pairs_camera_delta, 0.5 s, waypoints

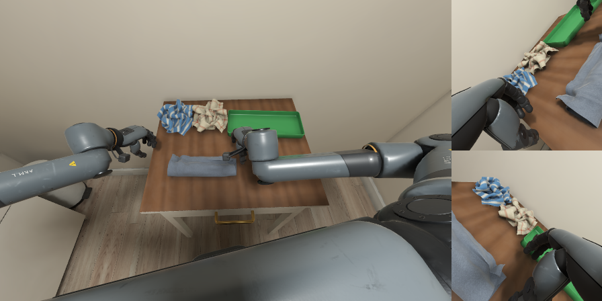R 50 -3 659, -1 51 86, -19 -84 50, 75, tips 17 1 124, 28 92 125, 6 92 125, -17 92 121. L -284 -5 662, 2 51 86, -39 79 -47, 29, tips 16 -24 123, 26 -70 125, 6 -70 124, -15 -70 121. Base. Head -13 56. Camera 1437, 0 -55 -83

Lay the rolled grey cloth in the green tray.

R: position x=+0 y=+0 z=+0 grip=-1 thumb thumb_x=+0 thumb_y=+0 thumb_z=+0 index index_x=+0 index_y=+0 index_z=+0 middle middle_x=+0 middle_y=+0 middle_z=+0 ring ring_x=+0 ring_y=+0 ring_z=+0 | L: position x=+115 y=-16 z=+17 rotation rx=-30.7 ry=-13.9 rz=-3.3 grip=+5 thumb thumb_x=+0 thumb_y=+3 thumb_z=+0 index index_x=+0 index_y=-2 index_z=+0 middle middle_x=+0 middle_y=-2 middle_z=+0 ring ring_x=+0 ring_y=-2 ring_z=+0 | base forward=+0 left=+0 turn_left=+0.0
